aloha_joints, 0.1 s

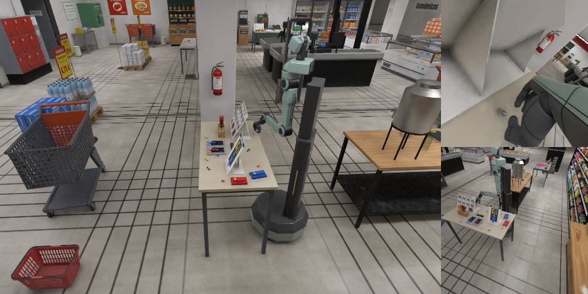R joints 41 -10 104 0 -57 -1, 419 -270 888, 0 0 -100, 76 -65 0, 11, tips 22 35 129, 23 78 130, 8 52 90, -13 49 79. Torso joints 823. Base. Camera -374 1963 2133, 41 -75 -52, -88 -48 0
[0.720, -0.174, 1.816, 0.008, -0.994, -0.020, 0.10, 0.022, 0.035, 0.129, 0.023, 0.078, 0.130, 0.008, 0.052, 0.090, -0.013, 0.049, 0.079, 0.823, 0.000, 0.000, 0.000]

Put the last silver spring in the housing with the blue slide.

[0.711, -0.174, 1.816, 0.002, -0.994, -0.009, 0.10, 0.022, 0.034, 0.129, 0.023, 0.078, 0.131, 0.008, 0.052, 0.090, -0.013, 0.049, 0.079, 0.823, 0.000, 0.000, 0.000]
